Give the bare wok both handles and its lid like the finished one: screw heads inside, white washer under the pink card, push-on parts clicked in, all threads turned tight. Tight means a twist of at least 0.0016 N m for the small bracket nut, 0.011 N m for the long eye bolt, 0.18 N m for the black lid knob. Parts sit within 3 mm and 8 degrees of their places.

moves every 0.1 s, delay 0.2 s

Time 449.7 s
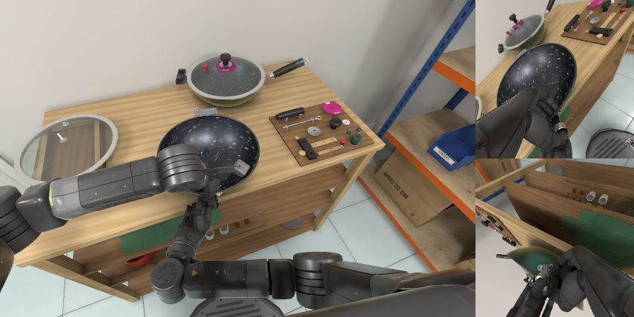C552 R480637327515460590512591539000t517536607i519556608m507544575r490541567l478539560e541624273 L486633323511597479499479402042t516483624i521423625m504428625r488429622l473429609e405587285 E490552

Rt500501499i500498498m500500498r500500498l501500498
Rm500500497r500500497l501500497
Ri500498499m500500497r500500497
Rm500500497r500500497l500500498
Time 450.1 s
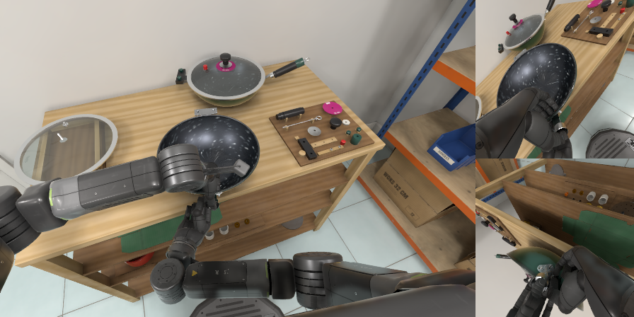C552 R480638327515460590512591539000t518535606i519555608m507544573r490541565l479539559e541624272 L486633323510597479499479402042t516483624i521423625m504428625r488429622l473429609e405587285 E490552

Rm500500497r500500497l500501498
Rr500501498
hold
Rm500500499
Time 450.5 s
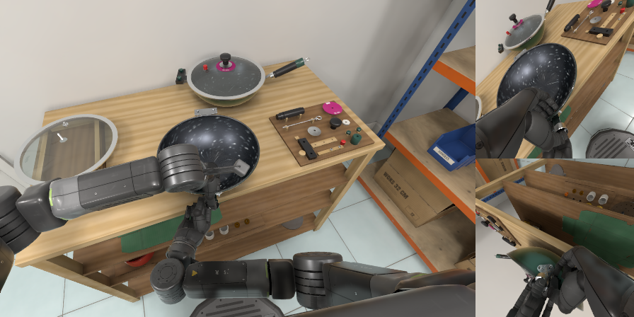C552 R480638327515460590512591539000t518536606i519555608m507544569r490541561l479540556e541624273 L486633323510597479499479402042t516483624i521423625m504428625r488429622l473429609e405587285 E490552

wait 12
Rt500502499i500499499m500500501r500500501l500500501
Rt500499500i500504500m500500502r500500502l500500502
Rt500497500i501505500m500500503r500500503
Rt498497500i503504500m500500503l500500502
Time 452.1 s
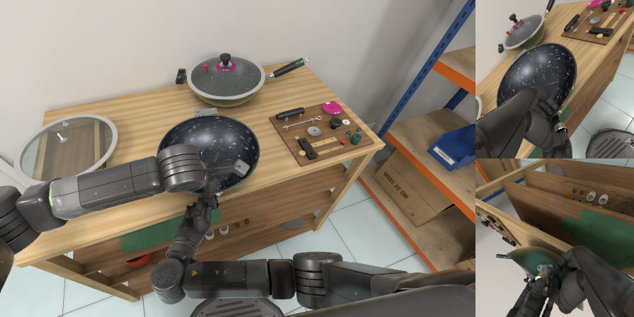C552 R480638327515460590512591539000t518536606i519555607m507544569r490541562l479540556e541624273 L486633323510597479499479402042t516483624i521423625m504428625r488429622l473429609e405587285 E490552

Rt494499500i505500500m500500503r500500502l500500502
Rt492501500i507497500r500500502
Rt493502500l501500502
Rt497503500i502496500m500501501r500500502
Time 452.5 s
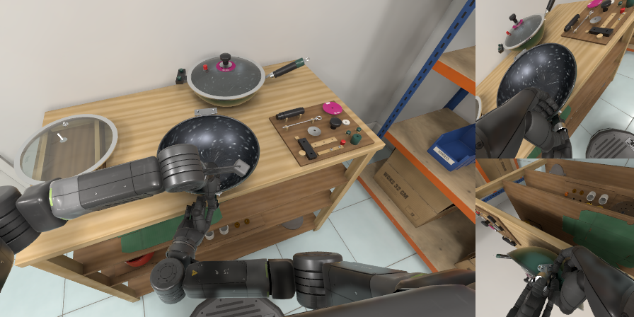C552 R480637327515460590512591539002t512534606i524558607m507544573r490541565l478540559e541624273 L486633323510597479499479402042t516483624i521423625m504428625r488429622l473429609e405587285 E490552

Rt501504500i498495500
Rt504505499i497494499m500500501
Rt505504499i497496499m500500501
Rl500500501
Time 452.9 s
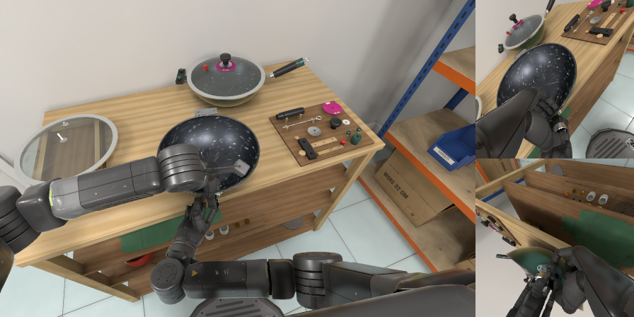C552 R480638327515460590512591539000t510538606i526553607m507545574r490541567l479540560e541624273 L486633323511597479499479402042t516483624i521423625m504428625r488429622l473429609e405587285 E490552

Rm500500501r500500501
Rt504501499i497497498
Rt505501499
Rt505501499i496497498
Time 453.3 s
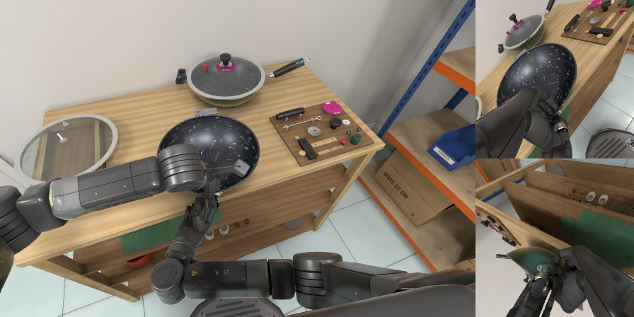C552 R480638327515460590512591539000t512539606i524554608m507545575r490541568l479540561e541624272 L486633323511597479499479402042t516483624i521423625m504428625r488429622l473429609e405587285 E490552

Rt506502499i497497498
hold
Rt505502499
Rt503499500i499500499
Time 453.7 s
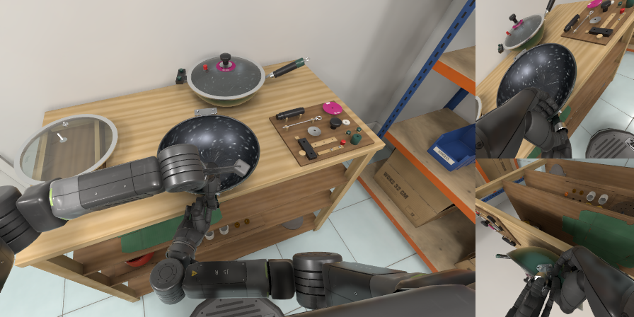C552 R479638327515460590512591539000t515537606i519555608m507545575r490541568l479540561e541624272 L486633323511597479499479402042t516483624i521423625m504428625r488429621l473429609e405587285 E490552

Rt502498500i499503500
Rt501497500i499505500
Rt499497500i501504500
Rt495499500i504501500
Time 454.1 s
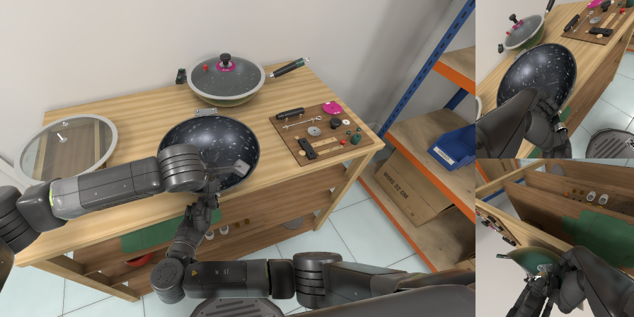C552 R480637327515460590512591539000t518536606i519556608m507545575r490541568l479540561e541624273 L486633323511597479499479402042t516483624i521423625m504428625r488429622l473429609e405587285 E490552

Rt492500500i507498500
Rt491502500i507496500
Rt495502500
Rt500504500i500496500
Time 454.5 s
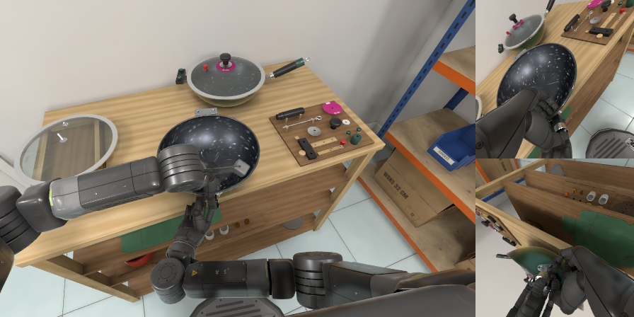C552 R480637327515460590512591539002t512534606i524558608m507545575r490541568l479540561e541624273 L486633323511597479499479402042t516483624i521423625m504428625r488429622l473429609e405587285 E490552

Rt504505499i497495499
Rt504505499i496495499
Rt503503499
Rt503502499m500500501
